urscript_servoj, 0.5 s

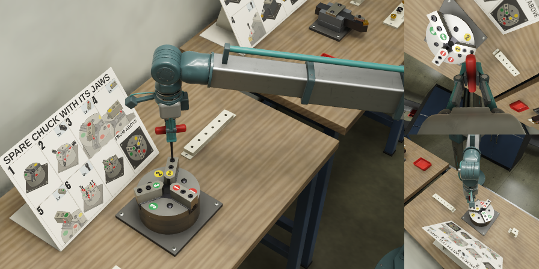R joints 55 97 200 200 0 -97 170, 536 -701 231, 0 0 -100, -70 -71 0, 14. Torso joints 687. Base. Camera 1376 56 1390, -55 -43 -72, -61 79 -1
servoj([0.9637, 1.6895, 0.200, 0.200, -0.0016, -1.6895, 2.9599])
rq_move(219)
set_torso([0.687])
set_base([0.000, 0.000, 0.0000])

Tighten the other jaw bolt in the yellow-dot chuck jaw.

servoj([0.9655, 1.6977, 0.201, 0.201, 0.0054, -1.7026, 2.5196])
rq_move(255)
